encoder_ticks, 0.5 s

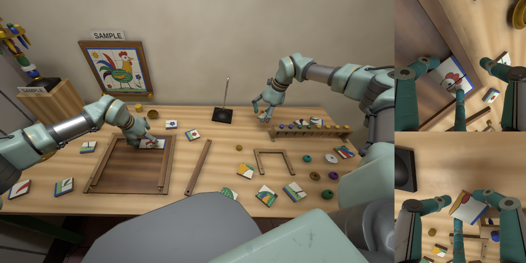R joints 96 66 -109 73 -103 83 -53, 524 -520 76, 12 8 -99, -81 -57 -15, 49, tips 0 -26 144, 33 13 145, -33 14 145. L joints 78 20 -89 83 -128 75 23, 604 11 41, 26 -28 -92, 89 -31 34, 77, tips 0 46 146, 41 -24 147, -41 -24 147. Torso joints 296. Base. Head -21 47. Camera 100 -32 570, 63 -24 -73, -36 -93 0
3142,2796,804,2883,871,2988,1442,49,0,-26,144,33,13,145,-33,14,145,2940,2275,1032,2988,590,2901,2306,77,0,46,146,41,-24,147,-41,-24,147,296,0,0,2048,1808,2582

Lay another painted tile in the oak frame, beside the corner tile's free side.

3177,2745,819,3107,800,3024,1620,34,0,-25,144,19,10,142,-18,11,141,2953,2279,1034,2996,596,2912,2305,77,0,46,146,40,-24,147,-40,-24,146,298,0,0,2048,1809,2582
